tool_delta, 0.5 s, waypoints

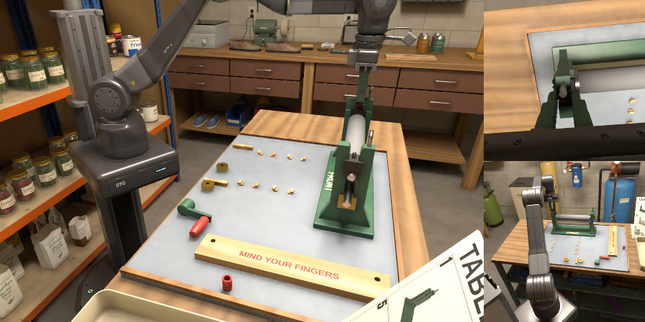R 307 259 843, 0 100 0, -32 0 -95, 19. Base. Camera 468, -1 47 88, 100 1 0

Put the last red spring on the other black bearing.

R500501486500500500513
